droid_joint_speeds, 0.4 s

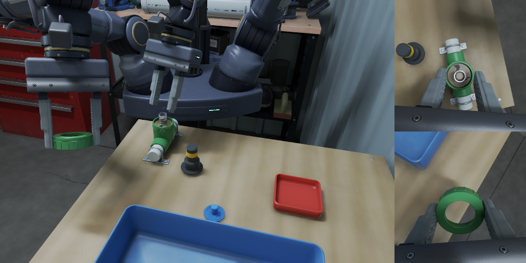R joints 36 52 81 79 -84 83 -160, 613 -236 151, 43 -3 -90, 26 -95 16, 56. L joints -20 36 33 98 -49 51 -142, 441 -98 116, 33 -25 -91, -60 -80 0, 35. Torso joints 440. Camera 1014 -87 433, -82 9 -57, 10 99 2

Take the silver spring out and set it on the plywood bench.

[0.00, 0.00, 0.00, 0.00, 0.00, 0.00, 0.00, 0.58, -0.01, 0.09, -0.08, 0.07, -0.12, -0.15, 0.10, 0.71, 0.000]
